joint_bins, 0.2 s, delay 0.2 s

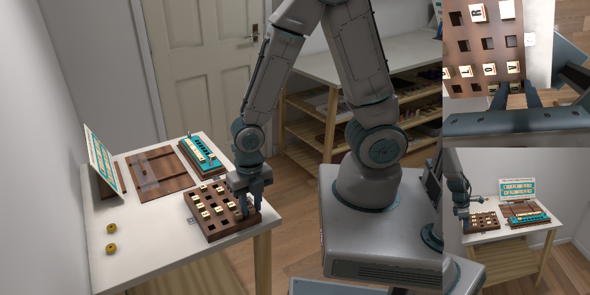R joints -10 15 7 143 -4 22 -107, 351 83 43, 0 0 -100, -80 -60 0, 29. Torso joints 519. Base. Camera 243 714 615, 23 -83 -51, -97 -22 -8

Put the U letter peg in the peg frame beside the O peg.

128 128 128 128 128 128 128 0 128 128 128 128
